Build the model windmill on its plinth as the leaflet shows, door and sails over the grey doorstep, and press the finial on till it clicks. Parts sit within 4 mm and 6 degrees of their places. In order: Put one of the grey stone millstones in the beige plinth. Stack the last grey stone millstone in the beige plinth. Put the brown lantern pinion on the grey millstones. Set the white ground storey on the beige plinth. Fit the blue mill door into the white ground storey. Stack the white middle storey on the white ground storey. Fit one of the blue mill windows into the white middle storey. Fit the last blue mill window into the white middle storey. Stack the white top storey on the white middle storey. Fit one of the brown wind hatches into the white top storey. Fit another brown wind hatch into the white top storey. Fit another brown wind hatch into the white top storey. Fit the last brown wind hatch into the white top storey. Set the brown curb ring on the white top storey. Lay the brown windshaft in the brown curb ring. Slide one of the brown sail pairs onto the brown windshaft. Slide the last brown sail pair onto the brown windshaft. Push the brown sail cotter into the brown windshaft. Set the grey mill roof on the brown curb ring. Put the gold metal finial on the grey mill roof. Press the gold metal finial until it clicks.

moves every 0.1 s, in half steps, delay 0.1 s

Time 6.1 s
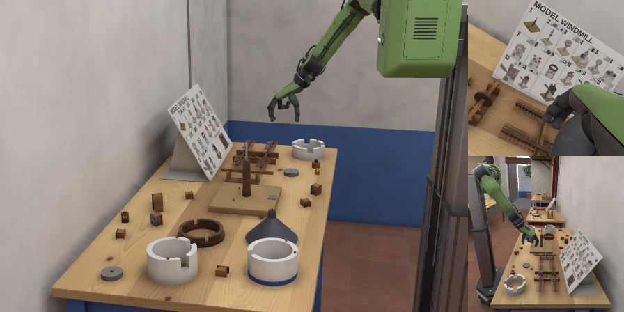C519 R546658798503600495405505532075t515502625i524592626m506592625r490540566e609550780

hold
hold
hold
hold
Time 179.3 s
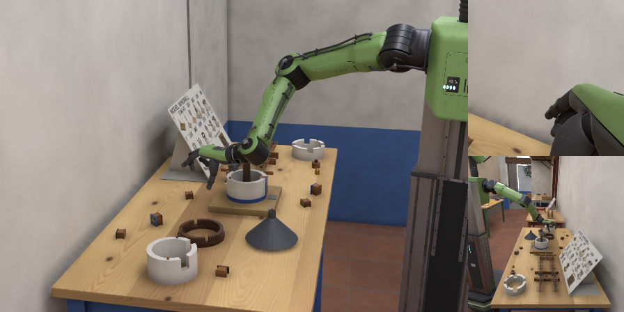C519 R471672695454584529429446545088t515492624i522602626m505588625r490540566e544596714

Rm501512499
hold
hold
Rm500501500 B500500503
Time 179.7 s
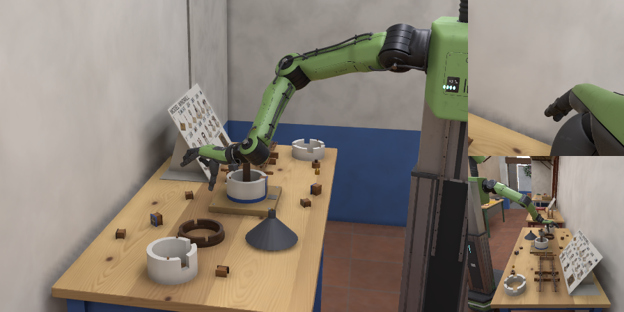C519 R471672695454584529429446545096t515488623i524603625m507606625r490540566e544596714

B500500513
B500500529
R500498496 B500500545
B500500558
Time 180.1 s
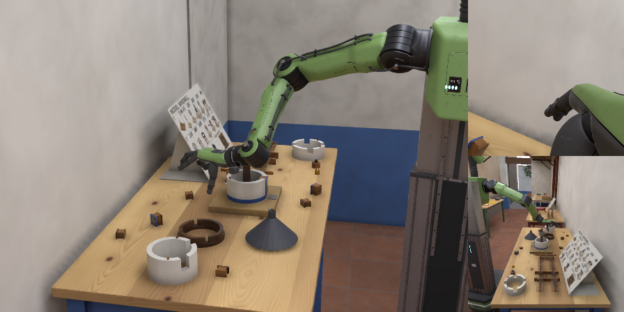C519 R469672684453584526426446541096t515488623i524603625m507606625r490540566e542596710

R501500496 B500500566
R500500497 B500500570
R501498499 B500500569
B500500565
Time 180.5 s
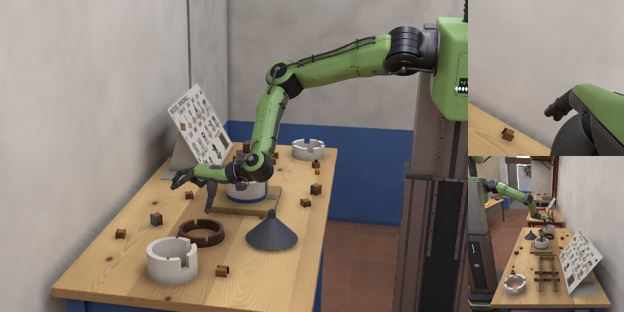C519 R469672646449584516420446526096t515488623i524603625m507606625r490540566e536597688

B500500557
B500500544
R500500503 B500500529
B500500513
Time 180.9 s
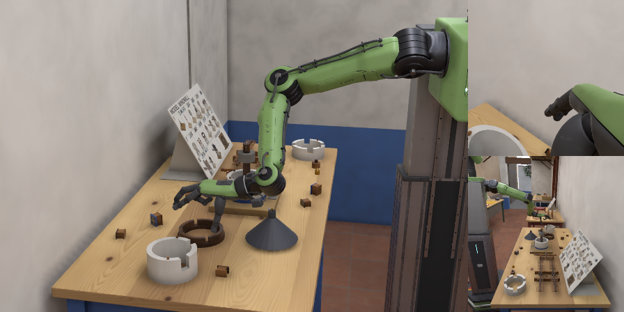C519 R474672617447584508417446513096t515488623i524603625m507606625r490540566e533597667

R499500506
hold
hold
hold
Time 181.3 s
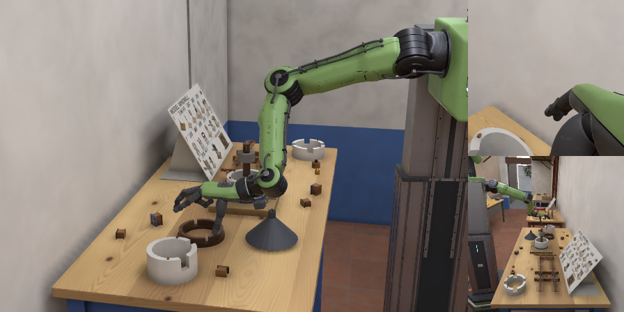C519 R474672616447584507417446512096t515488623i524604625m507606625r490540566e533597664

hold
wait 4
R500500500
R500508500e500510500
R500524500e500524500
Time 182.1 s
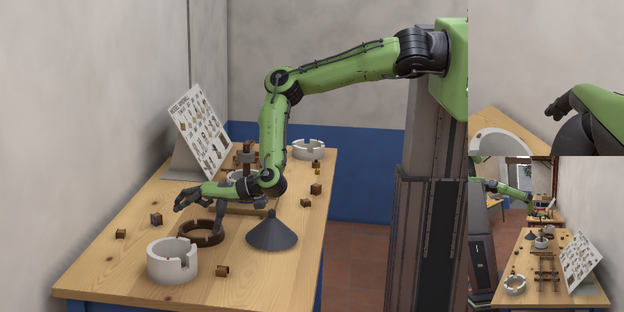C519 R474672616447584507417446512096t515488623i524604625m507606625r490540566e533597664

R502540499e501540502
R502548499e500546500
R500544500e500544500
R500532500e499532498
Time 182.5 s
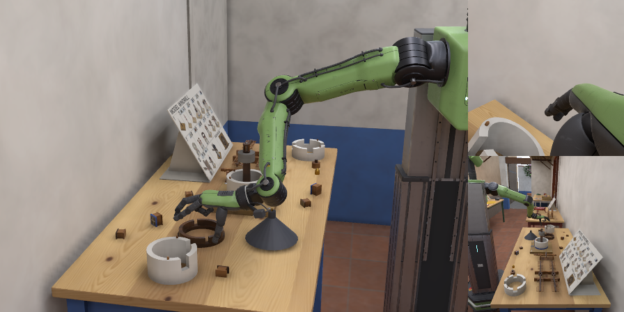C519 R474679616447584507416446512096t515488623i524604625m507606625r490540566e533604664

hold
hold
hold
hold
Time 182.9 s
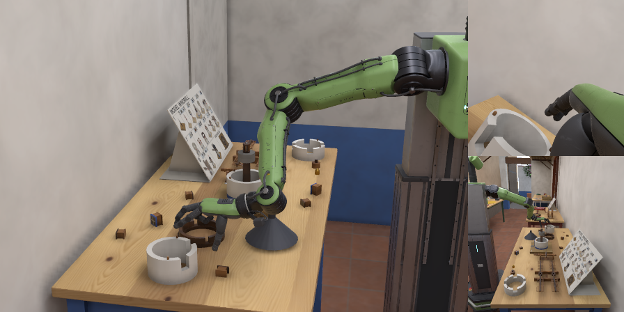C519 R474683616447584507417446512096t515488623i524604625m507606625r490540566e533608664

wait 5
Rt500506501i500497500m500497500
Rt500516501i500489500m500489500
Rt500517501i500489500m500488500
Rt500514500i500492499m500488500
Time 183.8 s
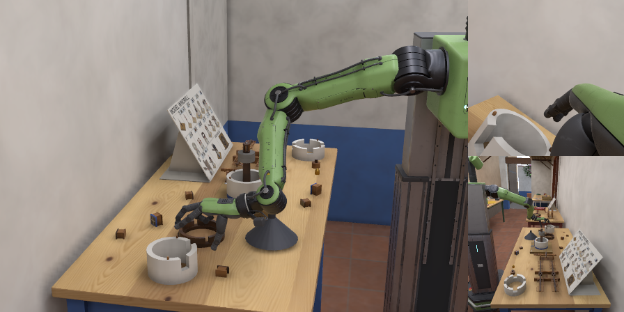C519 R474683616447584507417446512091t515494624i524599626m506603625r490540566e533608664

Rt500514500i500491499m500488500
Rt500515500i500488500m500488500
Rt500513500i500488500m500488500
Rt500504500i500488500m500488500
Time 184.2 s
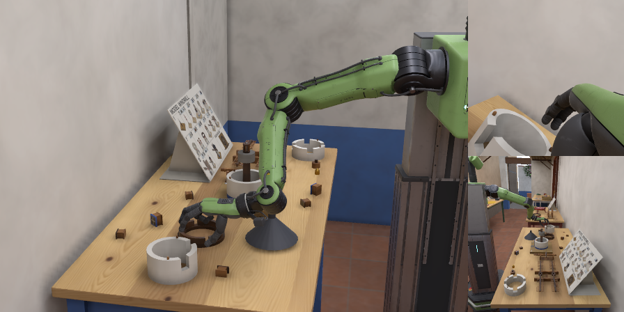C519 R474683616447584507417446512057t515514624i523585625m506586625r490540566e533608664

Rt500502500i500495500m500489500
Rt500501500i500495500m500495500
Rt500502500i500496500m500497500
Rt500501500i500499500
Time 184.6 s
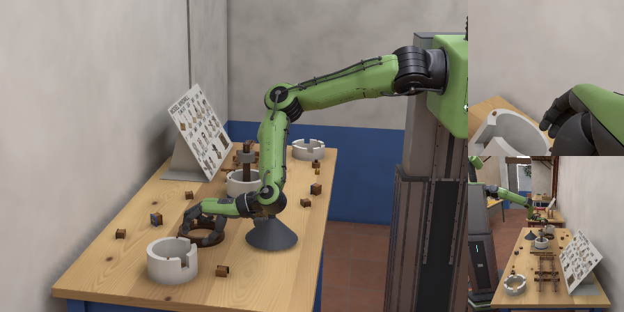C519 R474683616447584507417446512040t515519624i523575625m506573625r490540566e533608664

Rt500507499i500496499m500495499r500500499
Rt499500500i500499500m500499500r500500501
Rt500506499i500496499m500497499r500500499
Rt500498501i500501501m500502501r500500501
